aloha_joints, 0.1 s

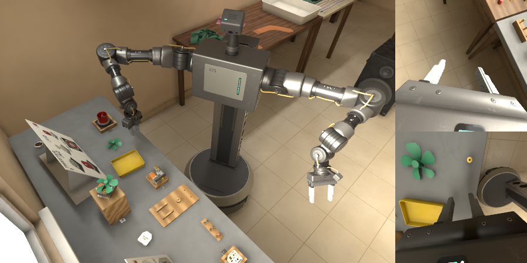R joints 103 68 -123 126 -71 -8 64, 366 -427 85, 0 0 -100, -99 15 0, 34. L joints -29 100 13 122 -55 -33 -29, 447 573 156, 50 29 -82, 50 -87 0, 73. Torso joints 743. Base. Camera 1200 288 1216, -63 -25 -73, -38 92 1
[-0.511, 1.749, 0.220, 2.133, -0.952, -0.573, -0.513, 0.66, 1.802, 1.194, -2.138, 2.205, -1.231, -0.133, 1.115, 0.31, 0.743, 0.000, 0.000, 0.000]

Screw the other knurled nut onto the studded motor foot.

[-0.511, 1.748, 0.219, 2.132, -0.952, -0.573, -0.514, 0.66, 1.808, 1.345, -2.152, 2.214, -1.256, -0.169, 0.771, 0.31, 0.743, 0.000, 0.000, 0.000]
